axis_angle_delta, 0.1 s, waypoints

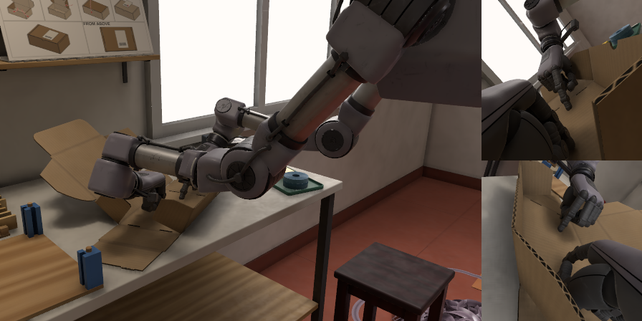R 553 -136 0, 4 12 -99, 36 92 12, 0, tips 33 79 94, 27 114 120, 5 40 64, -11 37 58, -27 37 54. L 569 24 14, 5 -42 -91, -11 90 -42, 0, tips 21 -43 80, 20 -41 122, 5 -43 75, -11 -40 66, -27 -37 60. Base. Camera -42 866 472, 40 -86 -31, -90 -43 3

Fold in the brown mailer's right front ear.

right position: 0.0 -1.5 -0.2; rotation: -0.28 0.09 -0.96 3.2; index: -0.1 -1.0 0.4; middle: 0.0 0.0 0.1; ring: 0.0 0.0 0.1; little: 0.0 0.0 0.0
left position: 0.6 -1.5 -1.7; rotation: 0.30 -0.17 -0.94 2.6; thumb: 0.0 -0.1 0.0; index: 0.1 -0.5 0.2; middle: 0.0 0.0 0.0; ring: 0.0 0.0 0.0; little: 0.0 0.0 0.0
base: 0.0 0.0 -0.1
